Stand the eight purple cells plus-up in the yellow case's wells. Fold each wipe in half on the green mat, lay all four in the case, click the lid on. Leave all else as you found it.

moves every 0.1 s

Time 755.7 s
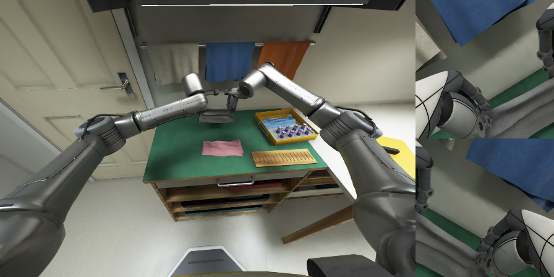C546 R531607408489599510496490599000t519549632i525562636m506559635r489555632e604572321 L494607405510599511508510401000t519449630i525435635m506441633r489442631e418576322 E496545

Rt500507497 Lt501481490
Rt500507497 Lt501481490
Rt500507497 Lt501481490
Rt500507497 Lt501481490
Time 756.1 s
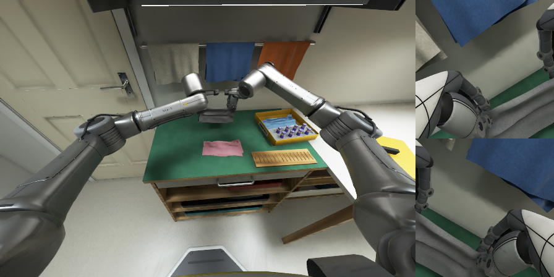C546 R531607408489599510496490599000t519549632i525562636m506559635r489555632e604572321 L493607405510599511508510401000t519449630i525435635m506441633r489442631e418576322 E496545

Rt500507497 Lt501481490
Rt500507497 Lt501481490
Rt500507498 Lt501481490
Rt500507498 Lt501481490
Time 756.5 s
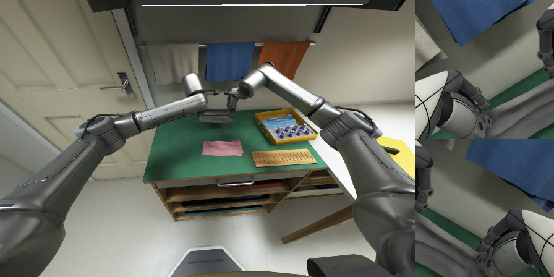C546 R531607408489599510496490599000t519549632i525562636m506559635r489555632e604572321 L493607405510599511508510401000t519449630i525435635m506441633r489442631e418576322 E496545

Rt500507498 Lt501481490
Rt500507497 Lt501481490
Rt500507497 Lt501481490
R500498498t500507497 Lt501481490
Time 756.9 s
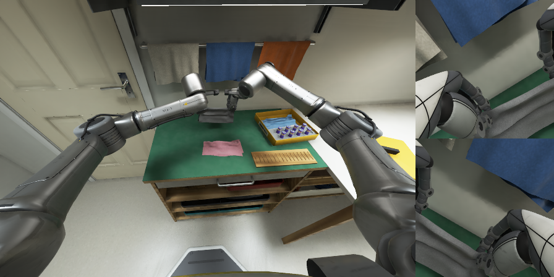C546 R531607408489599510496490599000t519549632i525562636m506559635r489555632e604572321 L493607405510599511508510401000t519449630i525435635m506441633r489442631e418576322 E496545

R504496498t500507497 L504497497t501481490
R510493497t500507497 L509493496t501481490
R516490495t500507497 L516489495t501481490
R522487493t500507497 L522487494t501481490e518491506
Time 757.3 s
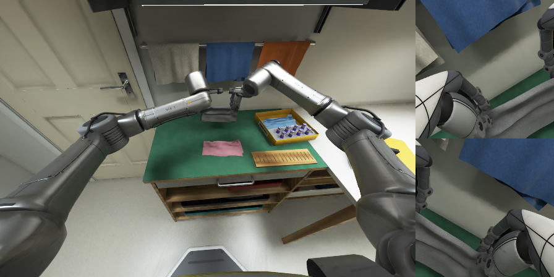C546 R536605406489599510496490599000t519549632i525562636m506559635r489555632e607570319 L498605404510599511508510401000t519449630i525435635m506441633r489442631e421575323 E496545

R526484492t500507497 L527485492t501481490e522489507
R529483492t500507498 L528483492t501481490e523489506
R527484493t500507498 L527484492t501481490
R524486494t500507498 L524486493t501481490
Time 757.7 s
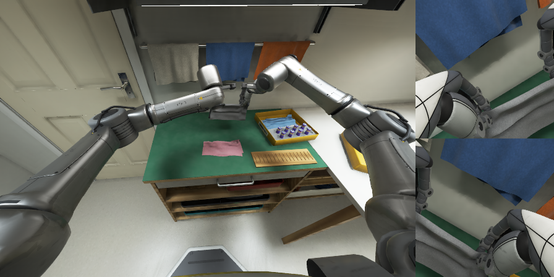C546 R547599404489599510496489599000t519549632i525562636m506559635r489555632e615567314 L510599401510599511508510401000t519449630i525435635m506441633r489442631e429571326 E496545

R518488495t500507497 L518488494t501481490
R512491495t500507497 L513491495t501481490
R506495497t500507497 L505495497501499500500t501481490
Rt500507497 Lt501481490
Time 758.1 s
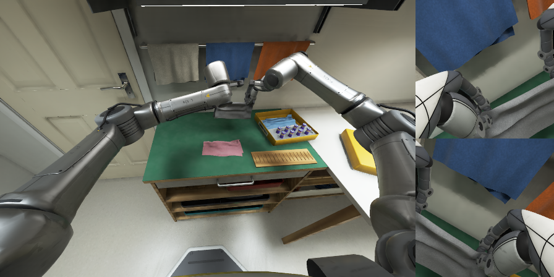C546 R552596403489599510496490599000t519549632i525562636m506559635r489555632e619565311 L514596400510599512508511401000t519449630i525435635m506441633r489442631e434569326 E496545

Rt500507497 L499499499500500500500t501481490
Rt500507497 Lt501481490
Rt500507497 Lt501481490
Rt500507497 Lt501481490
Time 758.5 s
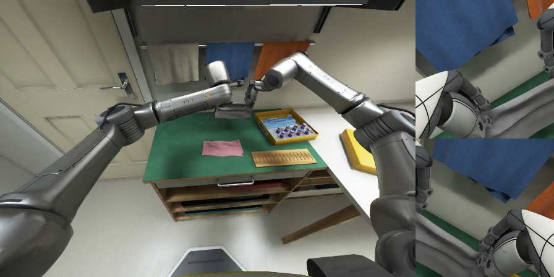C546 R552596403489599510496490599000t519549632i525562636m506558635r489555632e619565311 L514596400510599511508510401000t519449630i525435635m506441633r489442631e435569326 E496545

Rt500507498 Lt501481490
Rt500508498m500496499 Lt501481490 B500496501
Rt500508498 Lt501481490 B499488502
Rt500507497 Lt501481490 B498478504
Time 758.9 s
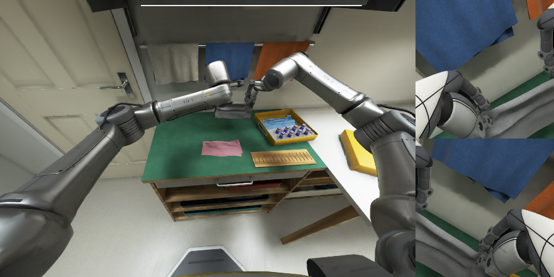C546 R552596403490599510496490599000t518549632i525562636m506559635r489555632e620565311 L515596400510599511508510401000t519449630i525435635m506441633r489442631e435569326 E496545

Rt500508497i499489497r500499500 Lt501481490 B497469505
Rt500508497 Lt501481490 B497461507
Rt500508497i498489496 Lt501481490 B496453508
Rt500509496i498489496m500495498r500499500 Lt501481490 B495447509
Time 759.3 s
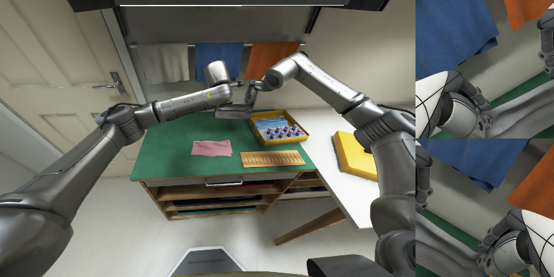C546 R552596403489599510496490599000t518549632i525561636m506558635r489554632e617565311 L515596400510599511508510401000t519449630i525435635m506441633r489442631e433569327 E496545

Rt500509496 Lt501481490 B495441510
Rt500509496 Lt501481490 B495437511
Rt500510496 Lt501481490 B495434512
Rt500510496 Lt501481490 B495432512
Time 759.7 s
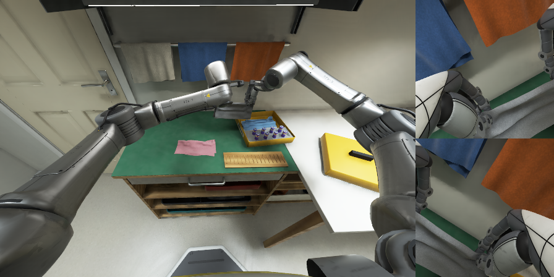C546 R552596403489599510496490599000t518548632i526561636m506557635r489553632e616565311 L515596400510599511508510401000t519449630i525435635m506441633r489442631e432569327 E496545

R498498499t500510496 Lt501481490 B495431512
Rt500510496 Lt501481490 B494432512
Rt500510497 Lt501481490 B494434511
Rt500510497 Lt501481490 B495437511
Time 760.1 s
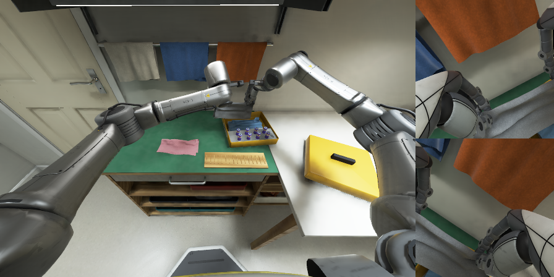C546 R552596403489599510496490599000t518548633i526561636m506558636r489553632e616565311 L514596400510599511508510401000t519449630i525436635m506441633r489442631e431569327 E496545

Rt500510496 Lt501481490 B495442510
Rt500510496 Lt501481490 B496447509
Rt500510496r500499500 Lt501481490 B496454508
Rt500510496 Lt501481490 B497461507
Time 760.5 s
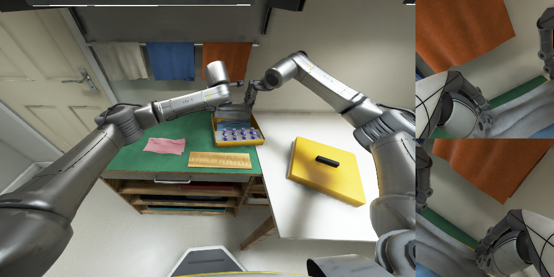C546 R551596403489599510496490599000t518548633i526561636m506558636r489553632e616565311 L514596400509599511508510401000t519449630i525435635m506441633r489442631e432569327 E496545

Rt500510496 Lt501481490 B497470505
Rt500510496 Lt501481490 B498479504
Rt500510496 Lt501481490 B499488502
Rt500510496 Lt501481490
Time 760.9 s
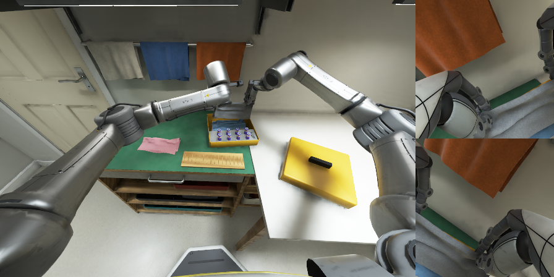C546 R551596403489599510496490599000t518548633i526561636m506558636r489552632e618565312 L514596400510599511508510401000t519449630i525435635m506441633r489442631e433569326 E496545

Rt500510496 Lt501481490
Rt500510496 Lt501481490
Rt500510496 Lt501481490
Rt500510496 Lt501481490
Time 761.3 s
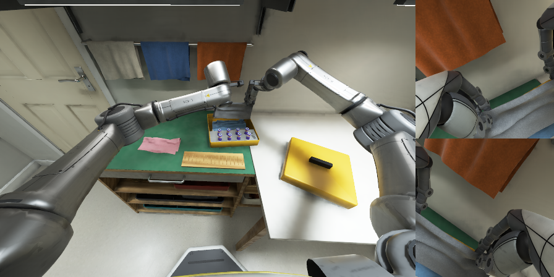C546 R552596403489599510496490599000t518548633i526561636m506558636r489552632e619565311 L515596400510599511508510401000t519449630i525435635m506441633r489442631e435569326 E496545

Rt500510496 Lt501481490
Rt500510496 Lt501481490
Rt500510496 Lt501481490
Rt500510496 Lt501481490
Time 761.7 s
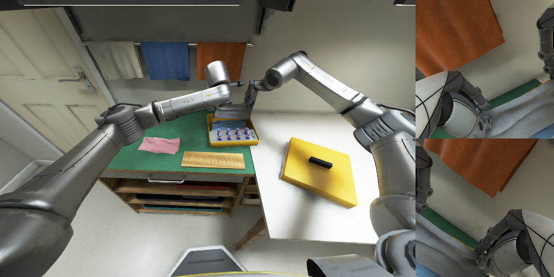C546 R552596403489599510496490599000t518548633i526561636m506558636r489552632e619565311 L514596400510599511508510401000t519449630i525436635m506441633r489442631e435569326 E496545

Rt500510496 Lt501481490
Rt500510496 Lt501481490
Rt500510496 Lt501481490
R499504498t500510496 L499504498t501481490
R500511498t500510496 L499511498501500500500t501481490
R500520498501500500500t500510496 L500520498t501481490
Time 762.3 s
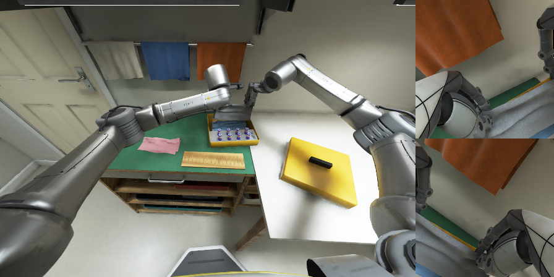C546 R552599403489599510496490599000t518548633i526561636m506558636r489552632e619566311 L515599400510599512508511401000t519449630i525436635m506441633r489442631e435571326 E496545

R500526497502500500500t500510496 L500526498501500500500t501481490
R500527497t500510496 L500528497501500500500t501481490
R500525496t500510496 L500524496t501481490
R499522496t500510496 L499522495t501481490
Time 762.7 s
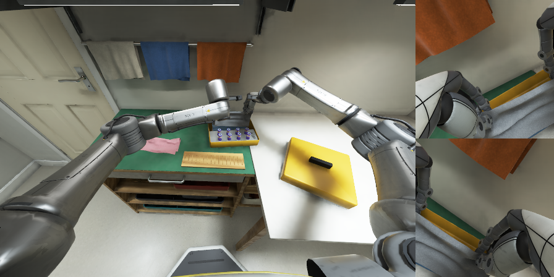C546 R552610402489599511496488599000t518548633i526561636m506558636r489552632e620571309 L515610399509599513508512401000t519449630i525436635m506441633r489442631e434577324 E496545

R499520496t500510496 L499520496t501481490e500510497
R499517499501500500500t500510496 L499518500501500500500t501481490
R499515504t500510496 L499515504t501481490
R498511509502500500500t500510496 L499510509502500500500t501481490
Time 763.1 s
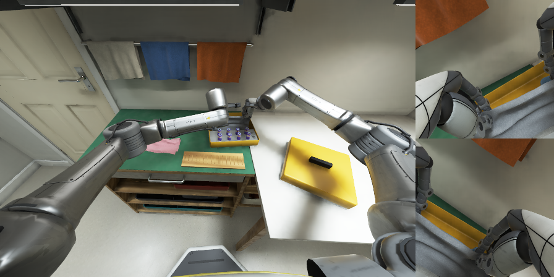C546 R552618403489599512496487599000t518548633i526561636m506558636r489552632e620575308 L515618400509599514508513401000t519449630i525436635m506441633r489442631e434581323 E496545

R498506512t500510496 L498506512t501481490
R498504514502500500500t500510496 L497505514502500500500t501481490
R498504514503500500500t500510496 L497505513503500500500t501481490
R499506513t501512495i497488495m500495497 L498506513t501481490
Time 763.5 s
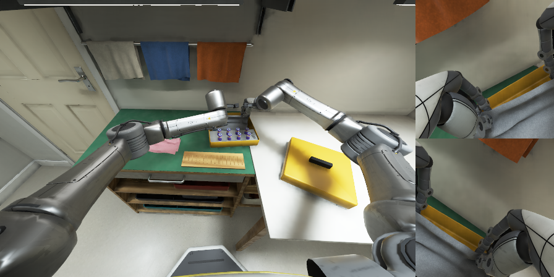C546 R552620409489598515495484599000t518548633i526561636m506558636r489552632e617577310 L514620407509598516508516402000t519449630i525435635m506441633r489442631e437582323 E496545

R499507511503500500500t500510496i497489496 L499507512503500500500t501481490
R498508511t500510496 L499508511t501481490
R498509511502501500500t500510496 L498509511502500500500t501481490
R498509511503500500500t500510496 L497509510503500499500t501481490
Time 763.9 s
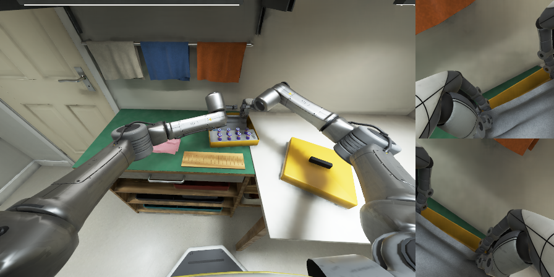C546 R551624414489598518496482598000t518548633i525561636m506558635r489552632e614579312 L514624412508598519508518402000t519449630i525435635m506441633r489442631e440583323 E496545

R498510509503500500500t500510496 L498509509503500500500t501481490
R499509507t500510496e491511502 L499510507503500500500t501481490
R499509507502500500500t500510496 L499509507t501481490
R499509506502500500500t500510496 L498509506502500500500t501481490
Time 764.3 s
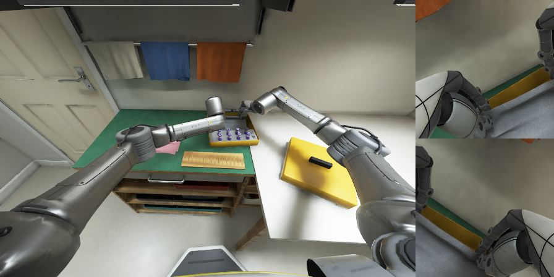C546 R551629418489597520496479598000t518548633i525561636m506558635r489552632e611582313 L514629416509597522508521403000t519449630i525435635m506441633r489442631e442585322 E496545

R499508506502500500500t500510496 L498508506t501481490
R498508505t500510496 L499508504t501481490
R498507503t500510496 L499507503t501481490e507500499
R499504501t500510496 L499504502t501481490
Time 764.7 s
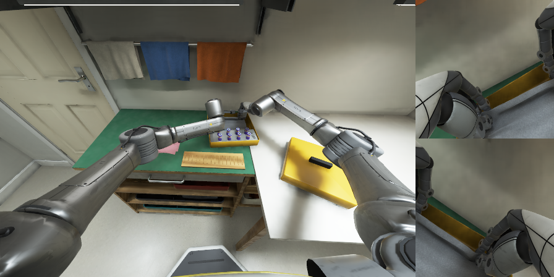C546 R551633420489597521496478597000t518548633i525561636m506558635r489552632e609584313 L514633418508597523508522403000t519449630i525435635m506441633r489442631e444586321 E496545

Rt500510496 Lt501481490
Rt500510496 Lt501481490
R499498499t500510496 L499498498501500500500t501481490
Rt500510496 Lt501481490
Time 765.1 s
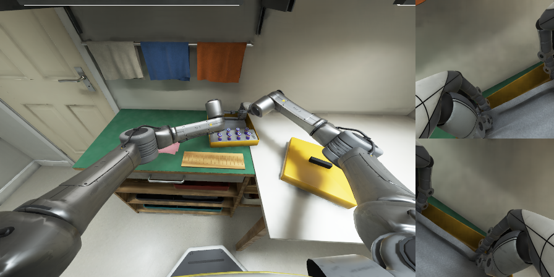C546 R551633421489597521496478597000t518548633i525561636m506558635r489552632e609584313 L514633418508597523508523403000t519449630i525435635m506441633r489442631e444586322 E496545

Rt500510496 Lt501481490
Rt500510496 Lt501481490
Rt500510496 Lt501481490
Rt500510496 Lt501481490
Rt500510496 Lt501481490
Rt500510496 Lt501481490
Rt500510496 Lt501481490
Rt500510496 Lt501481490
Rt500510496 Lt501481490
Rt500510496 Lt501481490
Rt500510496 Lt501481490
Rt500510496 Lt501481490
R499499498t500510496 L499500498499500500500t501481490
R499500497499500500500t500510496 L499501497t501481490
R500500497t500508497i498490497m500496498r500501500 L499500497499500499500t501486494i498517494m501503499
